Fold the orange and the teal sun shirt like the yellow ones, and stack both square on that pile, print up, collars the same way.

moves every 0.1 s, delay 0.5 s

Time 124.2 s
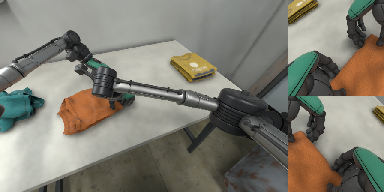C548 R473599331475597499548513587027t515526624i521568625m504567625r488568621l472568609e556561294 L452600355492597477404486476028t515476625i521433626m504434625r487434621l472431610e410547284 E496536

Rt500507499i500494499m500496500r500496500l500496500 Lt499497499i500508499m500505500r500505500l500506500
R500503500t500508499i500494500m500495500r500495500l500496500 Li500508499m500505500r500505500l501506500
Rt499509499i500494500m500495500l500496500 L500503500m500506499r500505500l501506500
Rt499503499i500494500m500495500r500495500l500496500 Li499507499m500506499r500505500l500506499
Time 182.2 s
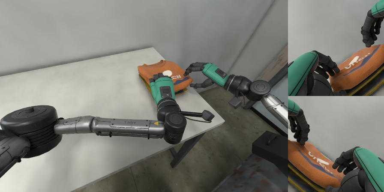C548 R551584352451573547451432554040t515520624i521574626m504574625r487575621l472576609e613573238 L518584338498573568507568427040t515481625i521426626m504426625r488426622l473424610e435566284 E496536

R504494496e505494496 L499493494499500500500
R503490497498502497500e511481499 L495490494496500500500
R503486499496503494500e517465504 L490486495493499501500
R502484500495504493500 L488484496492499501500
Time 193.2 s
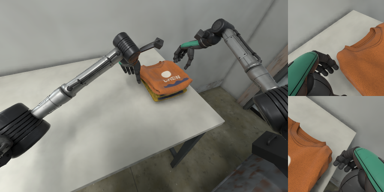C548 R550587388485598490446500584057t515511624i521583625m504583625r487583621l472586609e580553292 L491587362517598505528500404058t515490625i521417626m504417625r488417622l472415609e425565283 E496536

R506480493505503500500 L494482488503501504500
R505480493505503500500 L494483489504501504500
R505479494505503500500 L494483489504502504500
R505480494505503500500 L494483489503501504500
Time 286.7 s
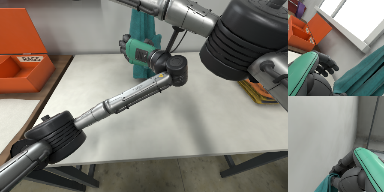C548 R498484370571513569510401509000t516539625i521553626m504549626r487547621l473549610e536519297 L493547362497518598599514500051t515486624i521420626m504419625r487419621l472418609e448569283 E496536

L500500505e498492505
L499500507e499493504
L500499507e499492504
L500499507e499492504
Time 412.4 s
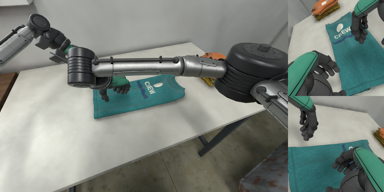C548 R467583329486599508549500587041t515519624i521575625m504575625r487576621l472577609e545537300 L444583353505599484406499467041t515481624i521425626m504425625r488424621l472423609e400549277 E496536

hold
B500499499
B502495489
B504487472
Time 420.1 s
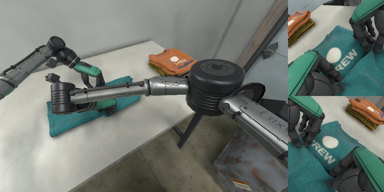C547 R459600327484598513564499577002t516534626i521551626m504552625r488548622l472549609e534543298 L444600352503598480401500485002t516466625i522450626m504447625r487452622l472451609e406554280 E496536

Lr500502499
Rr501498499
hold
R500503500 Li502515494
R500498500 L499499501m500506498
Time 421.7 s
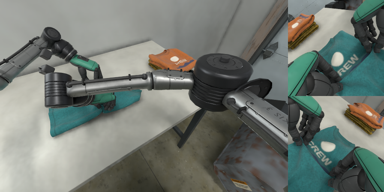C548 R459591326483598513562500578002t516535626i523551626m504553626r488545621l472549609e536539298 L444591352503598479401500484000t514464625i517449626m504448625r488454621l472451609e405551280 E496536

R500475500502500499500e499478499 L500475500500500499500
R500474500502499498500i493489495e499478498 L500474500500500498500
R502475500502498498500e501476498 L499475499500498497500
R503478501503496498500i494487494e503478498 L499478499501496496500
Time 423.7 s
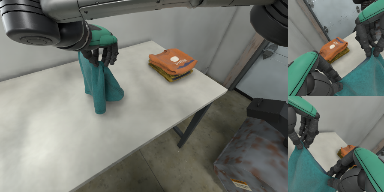C548 R467547334488595529535476591001t517535626i526550626m504553626r488545620l472549609e550502294 L445547353530595493413523456000t513463625i517448626m504447626r488454621l472451609e394541274 E496536

R509491509504491500500 L503491501502491496500
R509491509504491500500 L502492501502491497500
R506495506 L501495501501494498500
R502498502
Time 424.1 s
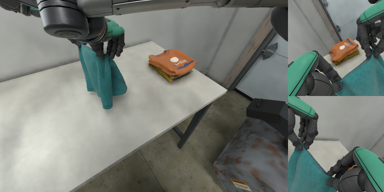C547 R471544338485593533521470593001t517535626i526550626m504553626r488545620l472549609e559503295 L446544355535594500422529444000t513463625i517448626m504447626r488454621l472451609e391542271 E496536

R500500500500500500500
hold
hold
hold
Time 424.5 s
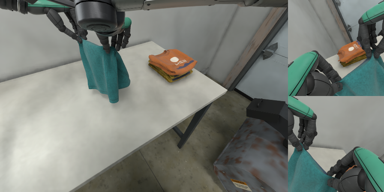C547 R474541342482592535509466594001t517535626i526550626m504553626r488545620l472549609e566504294 L447541355538592507431534436000t513463625i517448626m504447626r488454621l472451609e388543268 E496536

hold
hold
hold
hold
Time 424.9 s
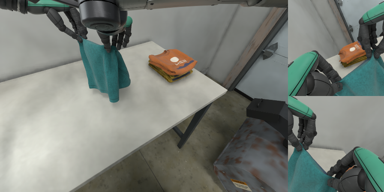C547 R474541342482592535509466594001t517535626i526550626m504553626r488545620l472549609e566504294 L447541355539592507431534436000t513463625i517448626m504447626r488454621l472451609e388543268 E496536

hold
hold
hold
hold
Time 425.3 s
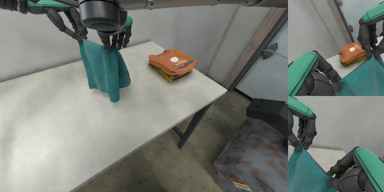C547 R474541342482592535509466594001t517535626i526550626m504553626r488545620l472549609e566504294 L447541355539592507431534436000t513463625i517448626m504447626r488454621l472451609e388543268 E496536

hold
hold
hold
R504497505501497500500 L503497502501497500500
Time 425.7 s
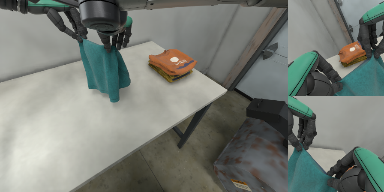C547 R474541342482592535509466594001t517535626i526550626m504553626r488545620l472549609e566504294 L447541355539592507431534436000t513463625i517448626m504447626r488454621l472451609e388543268 E496536

R508494511502494500500 L507494505502493499500
R511493514502494500500 L510493506502492499500
R511493514502494500500 L510493506502492499500
R511494514502494500500 L509494506502492499500
R510494514502494500500 L508494506502492499500
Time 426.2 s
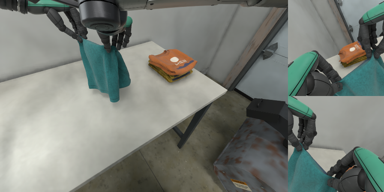C547 R474541342482592535509466594001t517535626i526550626m504553626r488545620l472549609e567504294 L447541356539592507431534436000t513463625i517448626m504447626r488454621l472451609e388543268 E496536

R510493514502493501500 L508493506502492499500
R511493514503493501500e515500494 L509493506502492499500
R511493514503494500500e513501495 L509493506502493499500
R510493513502494500500e512503496 L509494506502493499500
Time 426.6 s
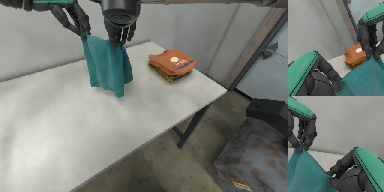C547 R478538348479591536500463593001t517535626i526550626m504553626r488545620l472549609e574506293 L451538359539591514440537429000t513463625i517448626m504447626r488454621l472451609e388542268 E496536

R510492513502494501500 L508492506503492499500
R511493513502494501500 L509493506503492499500
R511494514502494501500 L509494506502492499500
R510493514502494500500 L509494506502492499500
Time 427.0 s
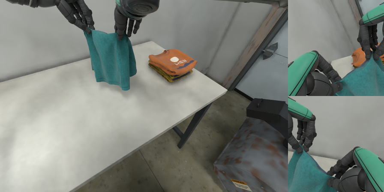C548 R483535354475590537491460591001t517535626i526550626m504553626r488545620l472549609e581506290 L455535361538590521449539424000t513463625i517448626m504447626r488454621l472451609e389541269 E496536

R510493514503494500500 L509494506502492499500
R510493514503494501500 L509493506502492499500e503494504
R511494514502494501500 L509493506502492499500
R511494514502494500500 L509493506502493499500
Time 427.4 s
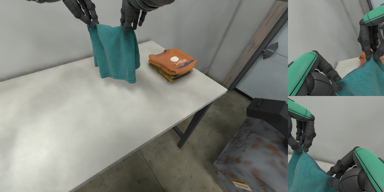C547 R487532360471588537483458589001t517535626i526550626m504553626r488545620l472549609e586508289 L459532365537589528458543420000t513463625i517448626m504447626r488454621l472451609e390540271 E496536

R510495514502494500500 L510495507502494499500
R510497514502495501500 L510497509502494500500
R510498514501496501500 L511499509502494500500
R510498515501496501500 L512498509502494500500
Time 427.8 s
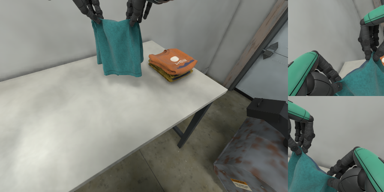C548 R492529367468587537475454586001t517535626i526550626m504553626r488545620l472549609e589510288 L462529367535587535469546417000t513463625i517448626m504447626r488454621l472451609e392538273 E496536

R510498515502496501500 L511498509502494500500
R510498514502497502500 L511498509502494500500
R511498514502497502500e501501500 L512499509502494500500
R511498515501496501500 L511498509502495500500
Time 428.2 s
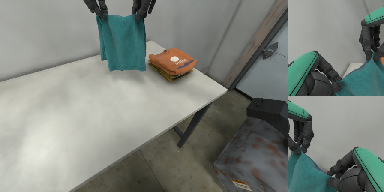C548 R496528373464586536469452582001t517535626i526550626m504553626r488545620l472549609e591512287 L467528371532586540477548415000t513463625i517448626m504447626r488454621l472451609e395537276 E496536

R510498515501496501500 L511498509502495500500
R510499514502496501500 L511498509502494500500
R510498514502496501500 L512498509502494500500
R511498515502496501500 L512498509502494500500
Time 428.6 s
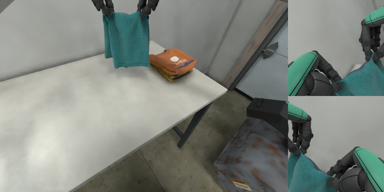C548 R500527379461585536465450579001t517535626i526550626m504553626r488545620l472549609e591514287 L471527376528585545485550415000t513463625i517448626m504447626r488454621l472451609e401537280 E496536

R510498515502496501500 L511498509502494500500
R510498515501496501500 L511498509502495500500
R510498514501497501500 L512498509502495500500
R510498514502497501500 L512498509502494500500
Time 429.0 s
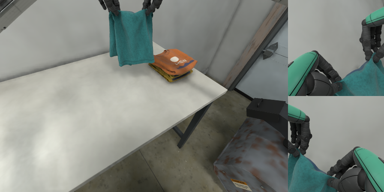C547 R505527386458583535461448576001t517535626i526550626m504553626r488545620l472549609e590517289 L476527380525584549491552415000t513463625i517448626m504447626r488454621l472451609e406536284 E496536

R511498515502496500500 L512498509502494500500
R511498515502496500500 L511498509502494500500
R510498515502496501500 L511498509501495500500
R510498515502496501500 L511498509501495500500e516493506
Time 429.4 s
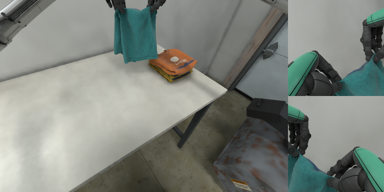C547 R509526392454582534457446573001t517535626i526550626m504553626r488545620l472549609e587521291 L481526384521582553498554416000t513463625i517448626m504447626r488454621l472451609e413536287 E496536

R510498515501496501500 L512498509502494500500
R510498515501497501500 L512498509502494500500
R510497515502497501500 L512497509502494499500
R510498513502497500500 L510498508502495500500
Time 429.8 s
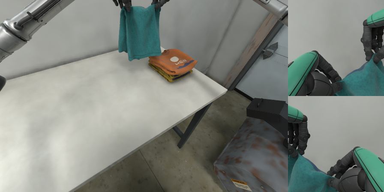C547 R514525398452581533453444569001t517535626i526550626m504553626r488545620l472549609e582524294 L486525389516581556505556418000t512462625i517448626m504447626r488454621l472451609e421534290 E496536

R505499508501498500500 L506499504502497500500
hold
hold
hold
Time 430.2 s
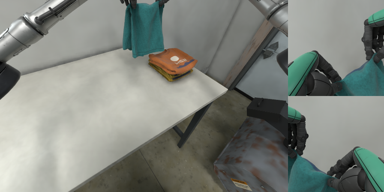C548 R518524405449580532450442565001t517535626i526550626m504553626r488545620l472549609e572524298 L491524393511580559512558419000t512462625i517448626m504447626r488454621l472451609e429531292 E496536

hold
hold
hold
R501499499
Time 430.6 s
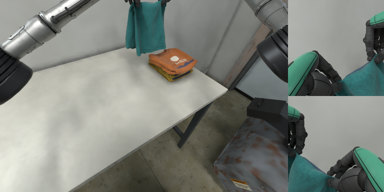C548 R520524408448579531449442563001t517535626i526550626m504553626r488545620l472549609e565521299 L493524394509579561516559421000t512462625i517448626m504447626r488454621l472451609e432531293 E496536

hold
hold
R500499500500499500500
hold
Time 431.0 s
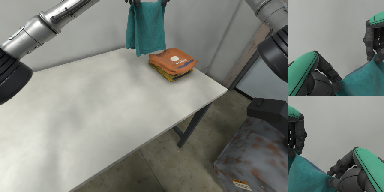C548 R520524408448579531449442563001t517535626i526550626m504553626r488545620l472549609e565521299 L493524394509579561515559421000t512462625i517448626m504447626r488454621l472451609e431531293 E496536

hold
R500500499
hold
B503495502
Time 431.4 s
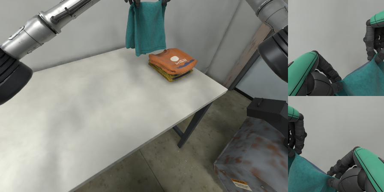C548 R520524408448579531449442563001t517535626i526550626m504553626r488545620l472549609e564521299 L493524394509579561515559421000t512462625i517448626m504447626r488454621l472451609e431531293 E496536

B508485507
B515474514
B521463518
B526455522
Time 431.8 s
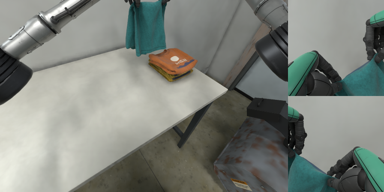C548 R520524408448579531448442563001t517535626i526550626m504553626r488545620l472549609e564521299 L493524394509579561515559421000t512462625i517448626m504447626r488454621l472451609e431531293 E496536

B530450525
B531448527
B530448527
B528451524
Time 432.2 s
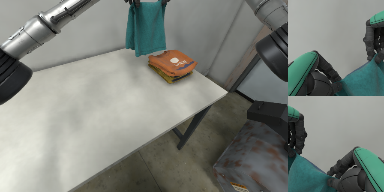C547 R520523408448580531448442562001t517535626i526550626m504553626r488545620l472549609e567521302 L493524394510579561516559421000t512462625i517448626m504447626r488454621l472451609e434531295 E496536

B525458521
B519467517
B513478511
B506490505
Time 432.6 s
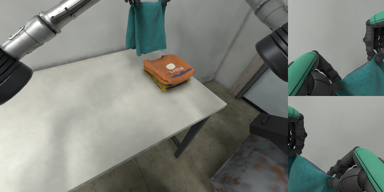C548 R520524408448579531448442563001t517535626i526550626m504553626r488545620l472549609e566521301 L493524394509579561515559421000t512462625i517448626m504447626r488454621l472451609e433531294 E496536

hold
hold
hold
hold
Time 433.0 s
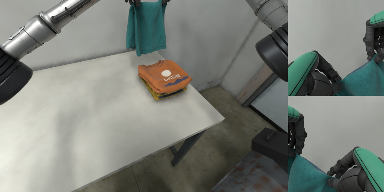C548 R520524407447579531448442563001t517535626i526550626m504553626r488545620l472549609e564521299 L493524394509579561515559421000t512462625i517448626m504447626r488454621l472451609e431531292 E496536

hold
hold
hold
hold
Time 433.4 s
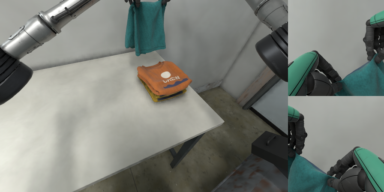C547 R520523408448579531448442562001t517535626i526550626m504553626r488545620l472549609e565521299 L493524394510579561516559421000t512462625i517448626m504447626r488454621l472451609e432531293 E496536

hold
hold
hold
hold
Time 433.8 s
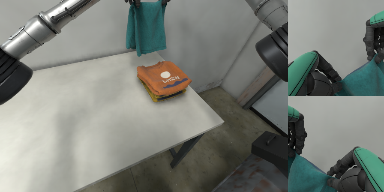C548 R520524408448579531448442563001t517535626i526550626m504553626r488545620l472549609e564521299 L493524394509579561515559421000t512462625i517448626m504447626r488454621l472451609e431531293 E496536

hold
hold
hold
hold
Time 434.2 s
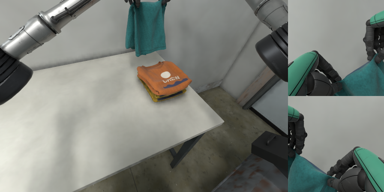C548 R520524408448579531448442563001t517535626i526550626m504553626r488545620l472549609e564521299 L493524394509579561515559421000t512462625i517448626m504447626r488454621l472451609e431531293 E496536

hold
hold
hold
hold
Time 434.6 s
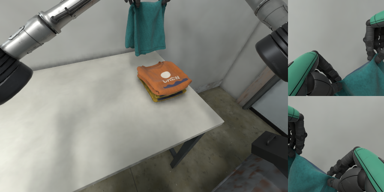C548 R520524408448579531448442563001t517535626i526550626m504553626r488545620l472549609e564521299 L493524394509579561515559421000t512462625i517448626m504447626r488454621l472451609e431531293 E496536

hold
hold
hold
hold
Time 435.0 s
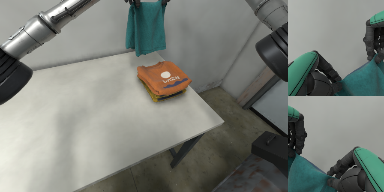C548 R520524408448579531448442563001t517535626i526550626m504553626r488545620l472549609e564521299 L493524394509579561515559421000t512462625i517448626m504447626r488454621l472451609e431531293 E496536

hold
R499506499 L499506499
R498513497 L498513499
R498516497500501500500 L498516499
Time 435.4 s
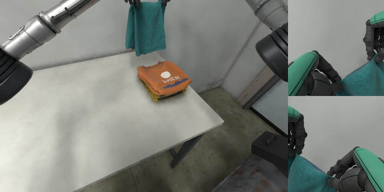C548 R520524408448579531448442563001t517535626i526550626m504553626r488545620l472549609e564521299 L493524394509579561515559421000t512462625i517448626m504447626r488454621l472451609e431531293 E496536

R499515497 L498514498
R501513495 L499513496
R502510493501500501500 L501511493
R503510492 L504510492499500500500
